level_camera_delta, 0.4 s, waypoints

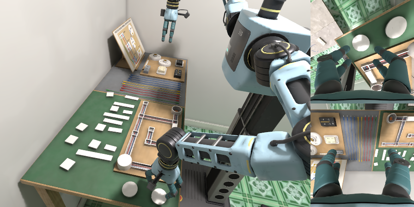R 100 297 975, 0 100 0, -15 0 -99, 112, tips 19 -66 131, 19 66 131, -19 66 131, -19 -66 131. L 86 589 307, 0 100 0, -81 0 59, 54, tips 18 35 131, 19 -35 131, -19 -35 131, -19 35 131. Base. Camera 658, 6 62 79, 99 -10 0

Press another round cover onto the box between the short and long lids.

R500500500 L496510488499507500501t500500500i500500500m500500500r500500500 B500500500
